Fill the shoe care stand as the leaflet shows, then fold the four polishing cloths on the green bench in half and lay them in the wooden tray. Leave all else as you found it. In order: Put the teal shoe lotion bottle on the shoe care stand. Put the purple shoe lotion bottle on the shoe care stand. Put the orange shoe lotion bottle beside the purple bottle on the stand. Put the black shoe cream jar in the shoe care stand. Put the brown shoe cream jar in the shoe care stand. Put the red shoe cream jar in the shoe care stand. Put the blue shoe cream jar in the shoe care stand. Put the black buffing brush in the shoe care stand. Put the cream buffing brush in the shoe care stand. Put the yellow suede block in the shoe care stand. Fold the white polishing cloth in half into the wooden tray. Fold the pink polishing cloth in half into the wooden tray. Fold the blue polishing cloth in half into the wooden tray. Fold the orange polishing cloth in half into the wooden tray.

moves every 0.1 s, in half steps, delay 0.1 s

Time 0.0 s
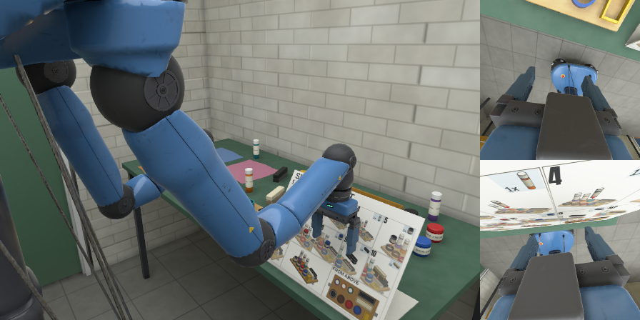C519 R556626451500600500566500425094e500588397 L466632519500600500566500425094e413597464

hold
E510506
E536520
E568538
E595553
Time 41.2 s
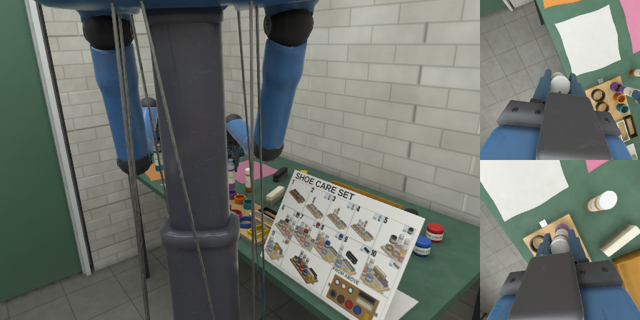C519 R484633601489595529594500533033e517575508 L411609599496590544600500508035e418579497

R500510500
hold
hold
hold
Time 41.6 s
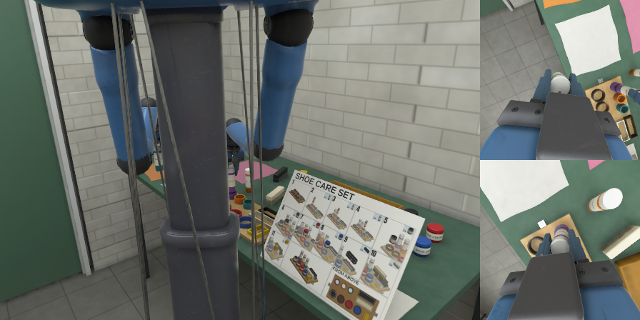C519 R484635601489595529594500533033e517575508 L411609599496590544600500508035e418579497

hold
R499502498
R499508498
R500510500
R500508500
R500508500
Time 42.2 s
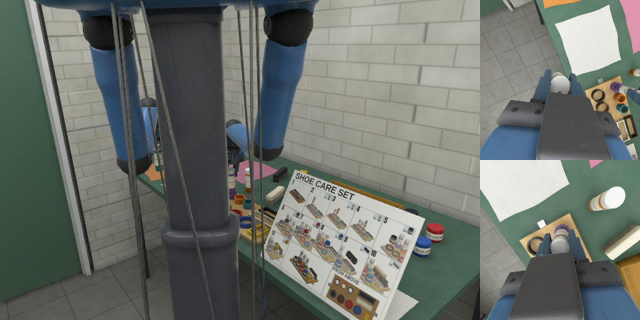C519 R484637601489595529594500533033e517575508 L411609599496590544600500508035e418579497

R502510499
hold
hold
R499498498
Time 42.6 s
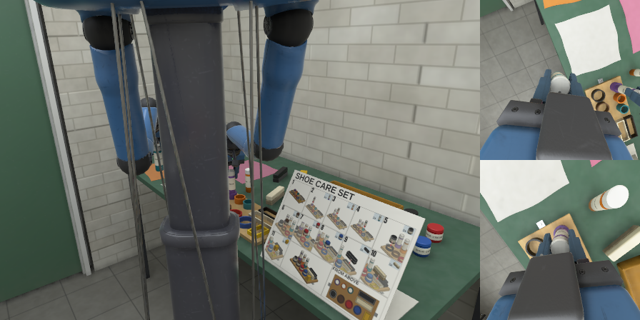C519 R484639601489595529594500533033e517575508 L411609599496590544600500508035e418579497

hold
hold
hold
R500504500
R500510500
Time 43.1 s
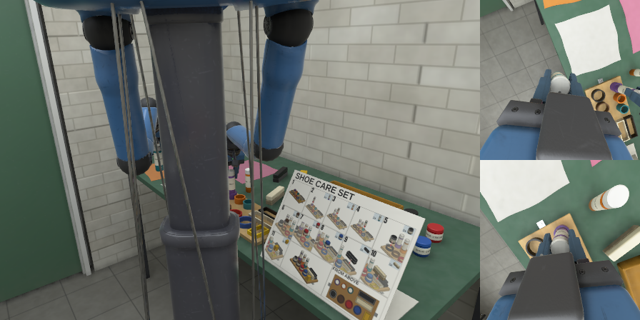C519 R484639601489595529594500533033e517575508 L411609599496590544600500508035e418579497

R500514500
R500514500
R502512499
R502510499
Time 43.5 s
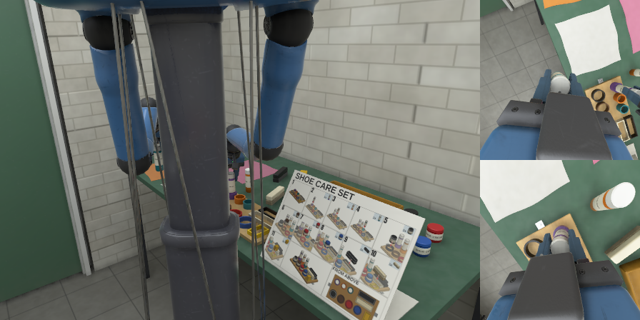C519 R484642601489595529594500533033e517575509 L411609599496590544600500508035e418579497

R499506498
hold
hold
hold
R502504499498500501518
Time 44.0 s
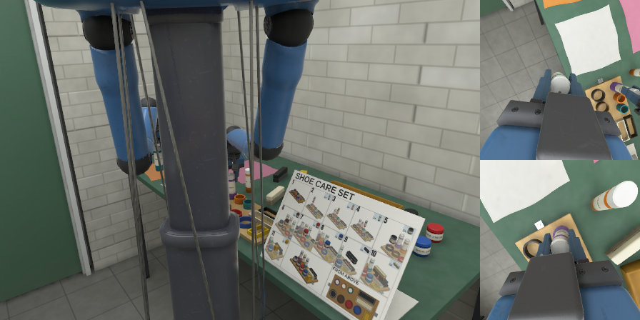C519 R484643601490595530594500533033e516575509 L411608599496590544600500508035e418579497

hold
hold
hold
R500500500
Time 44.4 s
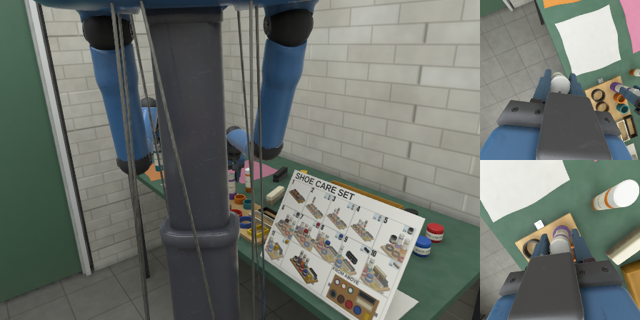C519 R484644601489595529594501533051e517575509 L411609599496590544600500508035e418579497

hold
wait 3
R501490497
R503478493
R504462488
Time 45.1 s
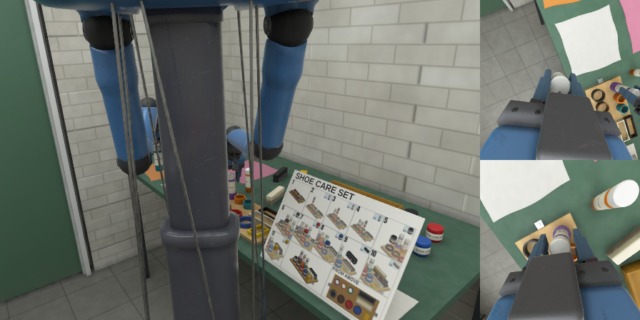C519 R484643600489595529594501533051e517575509 L411609599496590544600500508035e418579497

R507450484
R509444487
R516446495
R528456515499506498500
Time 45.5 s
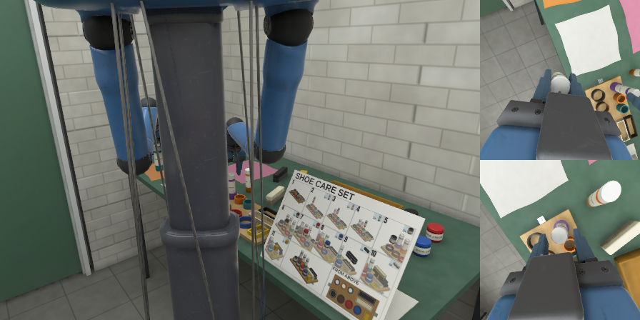C519 R486633598489595529594501533051e518576505 L411608599496590544600500508035e418579497

R542472537496512498503
R553486559494516499500
R559496567494516499505
R554502563496516498500
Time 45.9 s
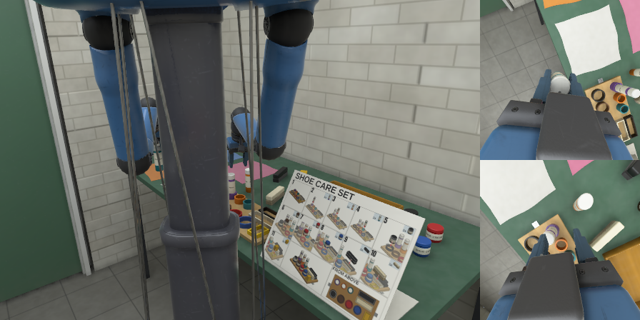C519 R496626607493596527597501524057e519573515 L411608599496590544600500508035e418579497

R545506552498514497500
R532514539499508498500
R518520529500504500500
R507522515
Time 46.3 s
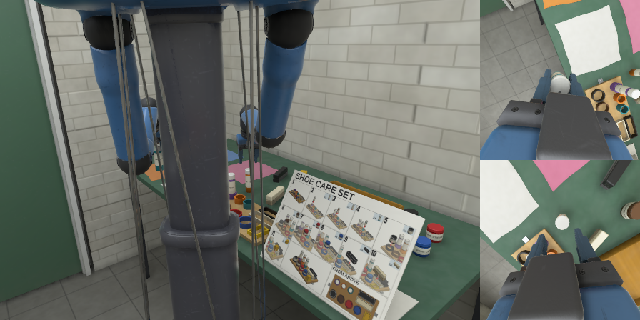C519 R505629618496597525599500516056e520568524 L411609599496590544600500508035e418579497

R501520506
R499512503
hold
hold
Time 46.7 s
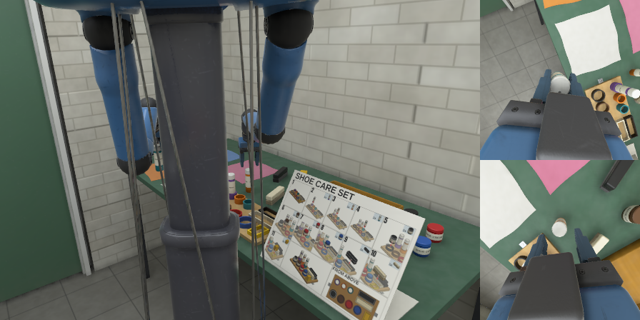C519 R505632619496597526599500516056e520567526 L411609599496590544600500508035e418579497

hold
hold
R499508503
R499518506500500500497
R500524507
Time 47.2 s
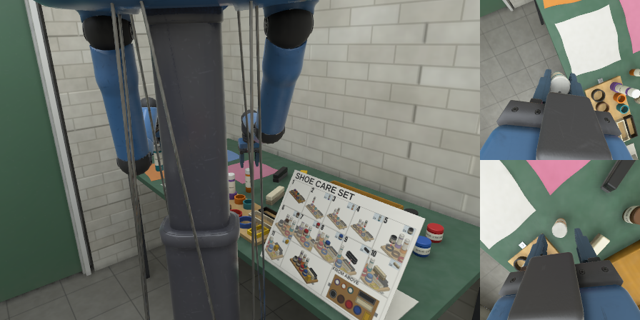C519 R505634620496597526599500516056e520566527 L411608599496590544600500508035e418579497

R498528508
R498530508
R498530508
R498528508
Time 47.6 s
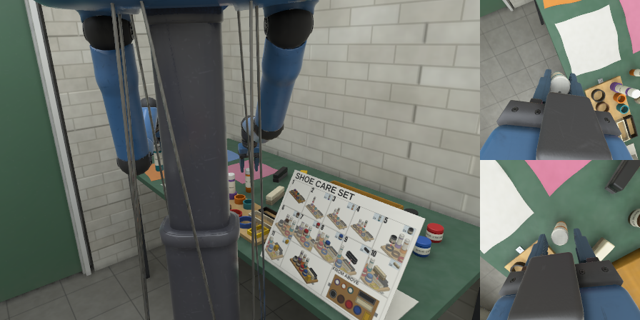C519 R505641622496597526599500516053e519564530 L411609599496590544600500508035e418579497

R498528508
R499524506
R499516506
hold
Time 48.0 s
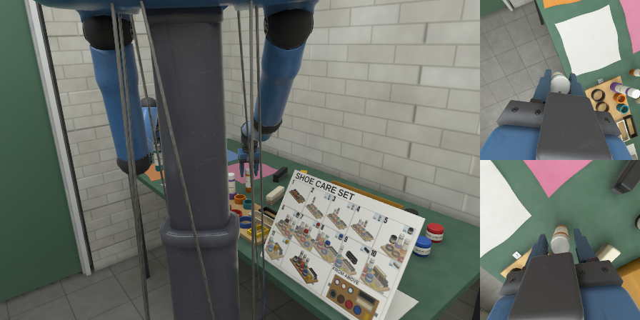C519 R504646624496597526599500516053e518560535 L411609599496590544600500508035e418579497

R500500500
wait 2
R500500500500500500460
R500500500500500500460
R500500500500500500460
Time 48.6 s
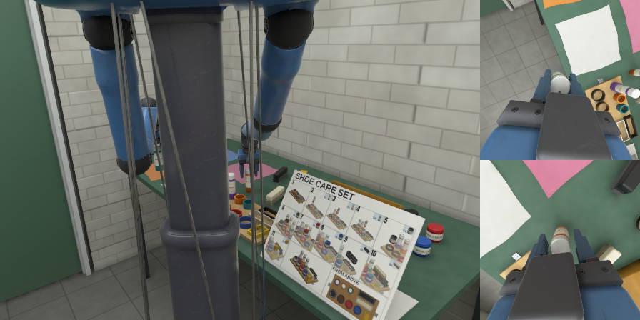C519 R504646624496597526599500516053e518560535 L411608599496590544600500508035e418579497

hold
R500498500500500500460
R500498500500500500465
hold
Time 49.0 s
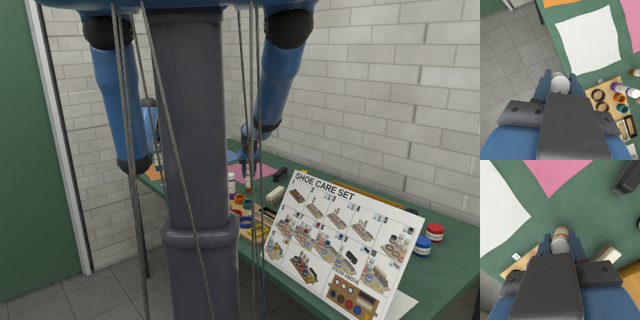C519 R504647624496597526599500516034e518560535 L411609599496590544600500508035e418579497

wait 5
R501488497
R501478497
R499470498
R500460500
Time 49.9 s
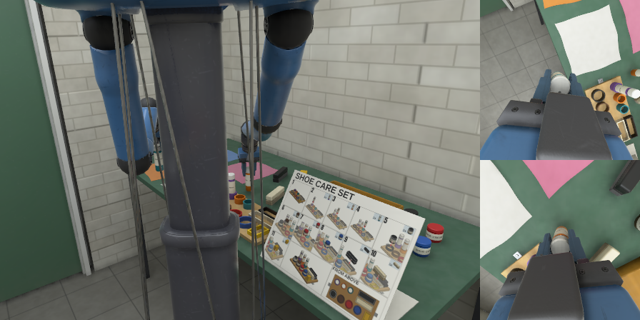C519 R504644623496597526599500516033e519562533 L411609599496590544600500508035e418579497

R500458500
R501458497
R500458493
R500462488
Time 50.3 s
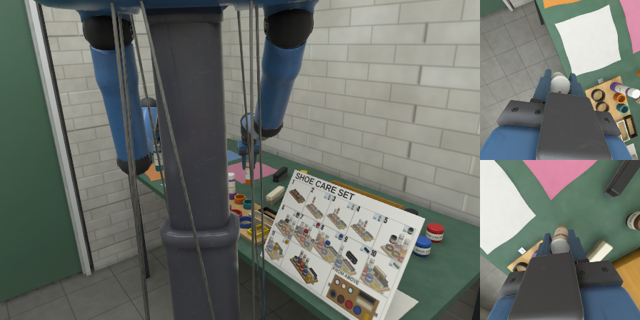C519 R504634623496597526599500516033e519564530 L411609599496590544600500508035e418579497

R498466475
R499470461
R498480440
R495488425
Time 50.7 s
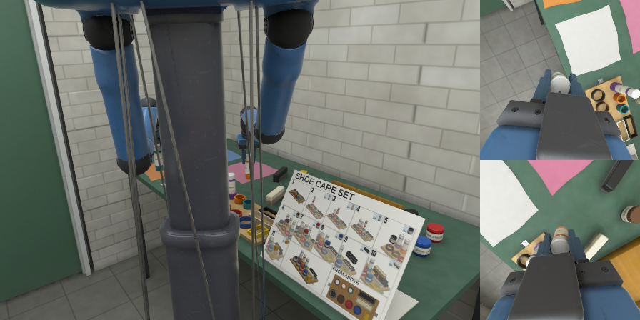C519 R504627617496597526599500516033e520570520 L411609599496590544600500508035e418579497

R485496415500492500500
R475500414500486500500
R467502424500480500500
R462504436500478500500
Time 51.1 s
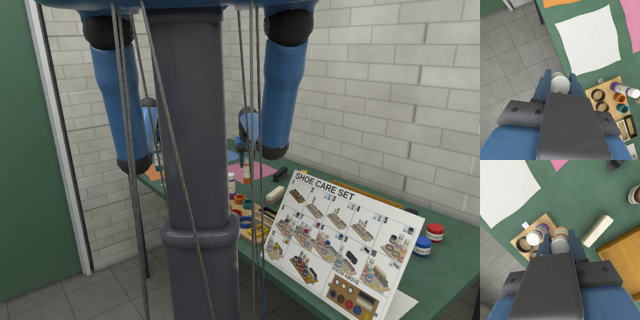C519 R501626601495596526598500521033e521576507 L411608599496590544600500508035e418579497

R467510452500480500500
R477518467500486500500
R487524482498492501500
R495528492
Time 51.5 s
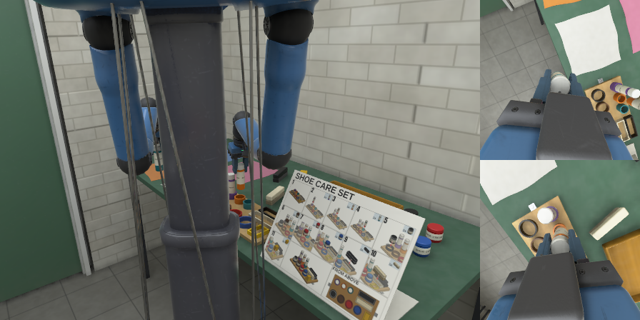C519 R494629589491596525594500535033e522579498 L411608599496590544600500508035e418579497

R498526497
R499520498
hold
hold
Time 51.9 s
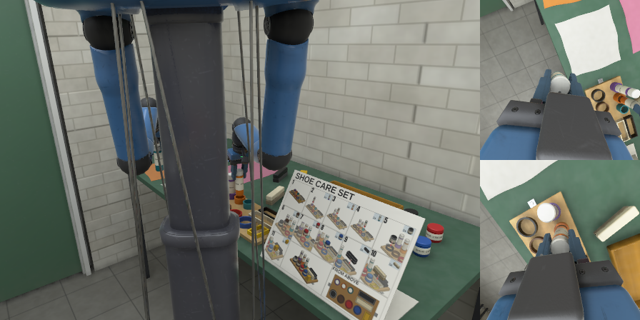C519 R493635589491597524593500536033e522579498 L411609599496590544600500508035e418579497

R502500499
R502500499
hold
R499502498
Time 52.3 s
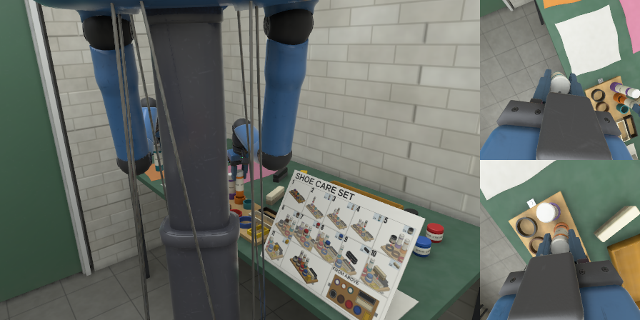C519 R493635589491597524593500536033e522579497 L411609599496590544600500508035e418579497

R501506497
R501510497
R502512499
R500512500
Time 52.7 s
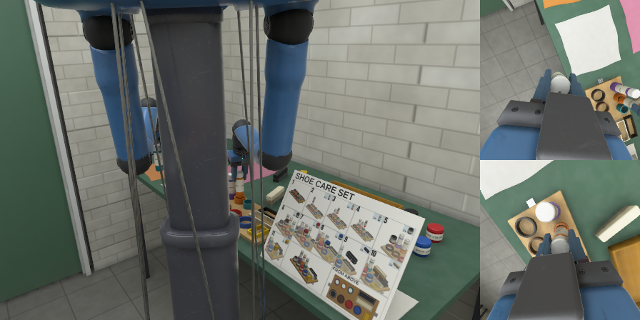C519 R493637588491597524593500536033e522579497 L411609599496590544600500508035e418579497

R500512500
R499512498
R500512500
R500512500
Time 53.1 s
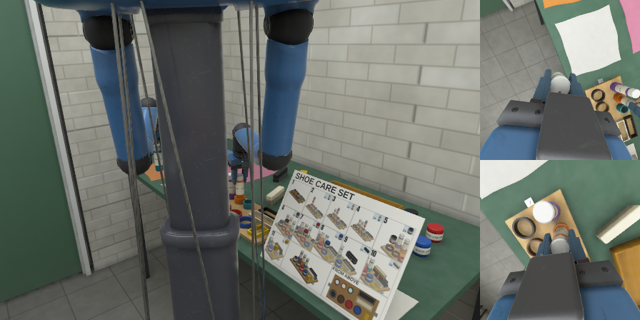C519 R493640588491597524593500536033e522579497 L411609599496590544600500508035e418579497

R500512500
R499510498
R500508500
hold
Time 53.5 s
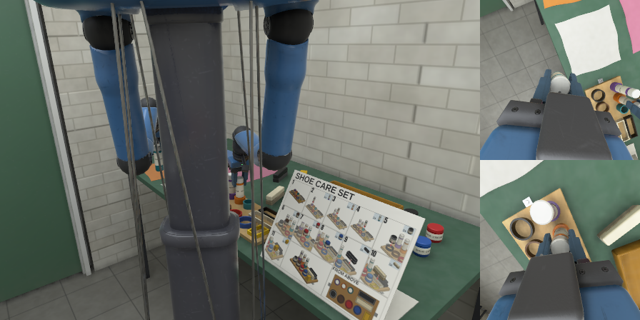C519 R493642588491597524593500536033e522579498 L411609599496590544600500508035e418579497

hold
hold
R502500499500500500518
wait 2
R499500498
hold
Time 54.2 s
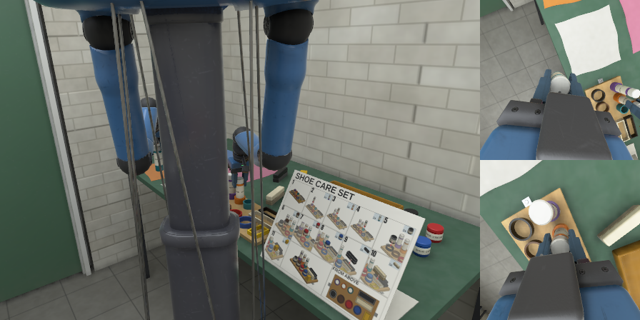C519 R493643588491597524593500536033e522579498 L411609599496590544600500508035e418579497

R500500500
hold
hold
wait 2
R501490497
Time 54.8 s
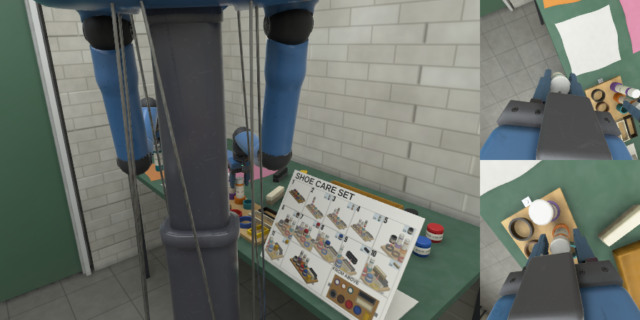C519 R493643588491597524593500536052e522579498 L411609599496590544600500508035e418579497

R503476493
R504462488
R506450487
R510442489
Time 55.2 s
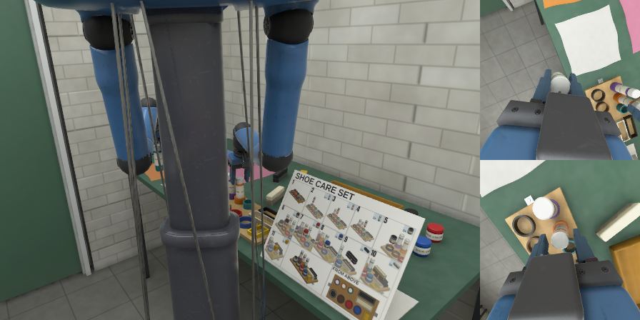C519 R494635586491596525593500536052e522579495 L411609599496590544600500508035e418579497

R517444497500502500500
R535454511499510498500
R553468528499518498500
R566480546500522500500
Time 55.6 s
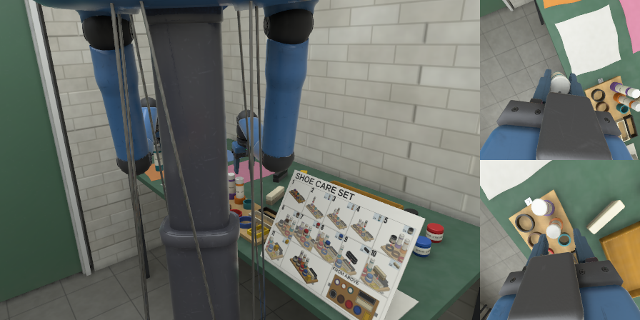C519 R500625587492597525595500531052e523579495 L411608599496590544600500508035e418579497

R577490555498524501500
R583494557497526499500
R582496552499526498500 L502498499
R585496546499524498500 L507498496
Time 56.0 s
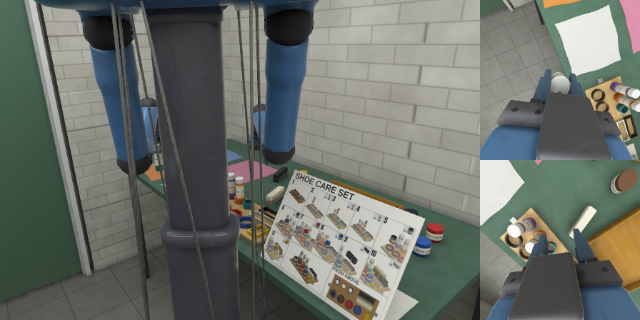C519 R519623600497597525599500510052e526576507 L411608599496590544600500508035e419579497

R590496538499524498504 L514500491
R595498530500524500500 L528500485
R596500525500524500508 L544500480
R596500518502522499500 L560502472
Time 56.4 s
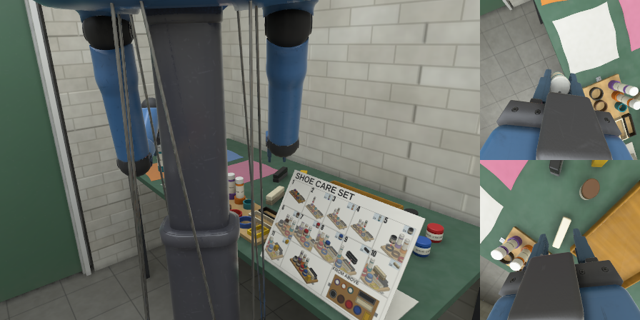C519 R537623607501597524600500494052e530574513 L415609597496590544600500508035e419580495

R597502512502522499508 L571504467
R599502507500522500500 L576504464
R598502502500520500504 L579504460
R598504495501520497500 L579504460
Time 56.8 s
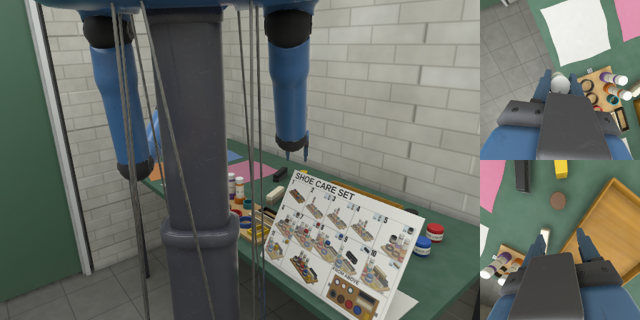C519 R561624610505597524597501476067e538571518 L433610588496590544600501508035e421581488

R597506489501520497503 L580504462499500498500
R596504484500520500500 L578504463
R595506478500522500500 L578504463
R592508470500522500500 L579504464
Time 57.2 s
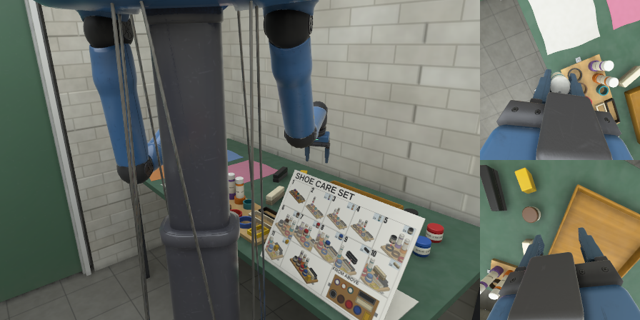C519 R583625606509597522592500461070e546569519 L451611580496590544600500508035e422581484

R592508466500520500500 L581506468
R590508460501520497500 L581508471
R586510453501520497500 L581510475499500498500
R583510448500520500500 L580510481
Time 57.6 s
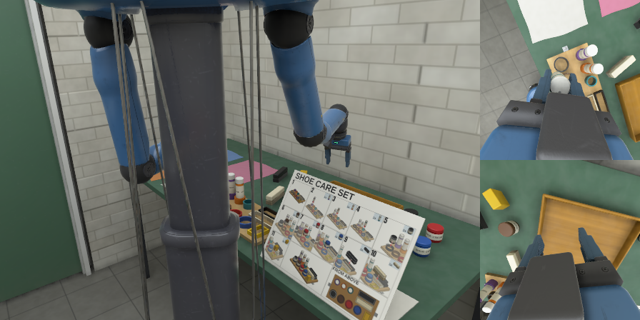C519 R603628597513597521585500447070e553568517 L469613573496590544600500508035e425581486

R581510445500520500500 L577512487
R576510441499522498500 L576516493
R574510437499522498500 L577518499
R571512432500520500500 L576518504
